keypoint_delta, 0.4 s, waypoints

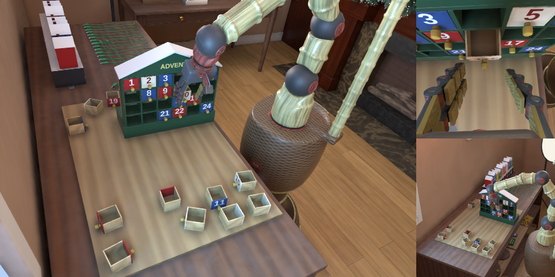R -6 573 877, -17 90 39, 91 0 41, 59. Camera 778, 7 65 76, 99 -11 0

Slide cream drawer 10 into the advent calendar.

R510499522501501500501501500
